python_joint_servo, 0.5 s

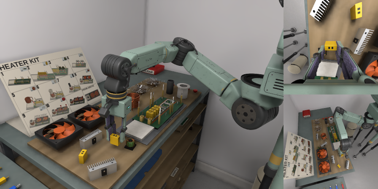R joints 20 110 -84 108 -69 89 -11, 596 277 79, 1 1 -100, 99 16 1, 30. Torso joints 619. Base. Camera 203 724 514, 50 -75 -42, -82 -57 4
arm.servo_j([0.354, 1.923, -1.460, 1.886, -1.208, 1.555, -0.185])
arm.gripper.move(0.030)
torso.move(0.619)
base.move(0.000, 0.000, 0.000)

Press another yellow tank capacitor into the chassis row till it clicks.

arm.servo_j([0.785, 1.908, -1.299, 2.060, -1.143, 1.636, -0.341])
arm.gripper.move(0.021)
